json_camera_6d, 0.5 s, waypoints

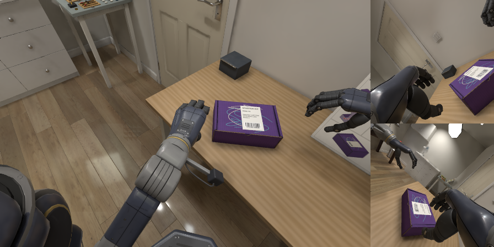R 375 -9 503, -33 38 87, -75 -67 1, 54, tips 15 12 125, 21 81 126, 4 81 126, -13 82 122, -27 83 109. L 45 -1 531, 24 0 97, -28 96 7, 54, tips 15 -12 124, 21 -81 126, 4 -81 125, -12 -81 121, -28 -84 109. Base. Head 12 52. Camera 1385, 0 -62 -79
{"right": {"position": [0.375, -0.009, 0.503], "rotation": [-0.580, 0.644, -0.499, -0.747, -0.665, 0.009], "gripper": 0.054, "thumb": [0.015, 0.012, 0.125], "index": [0.021, 0.081, 0.126], "middle": [0.004, 0.081, 0.126], "ring": [-0.013, 0.082, 0.122], "little": [-0.027, 0.083, 0.109]}, "left": {"position": [0.045, -0.001, 0.531], "rotation": [0.928, 0.292, -0.232, -0.283, 0.957, 0.071], "gripper": 0.054, "thumb": [0.015, -0.012, 0.124], "index": [0.021, -0.081, 0.126], "middle": [0.004, -0.081, 0.125], "ring": [-0.012, -0.081, 0.121], "little": [-0.028, -0.084, 0.109]}, "base": [0.000, 0.000, 0.000], "head": [0.210, 0.906]}

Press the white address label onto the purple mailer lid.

{"right": {"position": [0.375, -0.009, 0.499], "rotation": [-0.579, 0.643, -0.501, -0.746, -0.666, 0.009], "gripper": 0.054, "thumb": [0.015, 0.012, 0.125], "index": [0.021, 0.082, 0.126], "middle": [0.004, 0.081, 0.126], "ring": [-0.013, 0.082, 0.122], "little": [-0.027, 0.083, 0.109]}, "left": {"position": [0.045, -0.001, 0.531], "rotation": [0.928, 0.291, -0.232, -0.283, 0.957, 0.071], "gripper": 0.054, "thumb": [0.015, -0.011, 0.124], "index": [0.021, -0.082, 0.125], "middle": [0.004, -0.081, 0.125], "ring": [-0.012, -0.082, 0.121], "little": [-0.028, -0.084, 0.109]}, "base": [0.000, 0.000, 0.000], "head": [0.209, 0.906]}
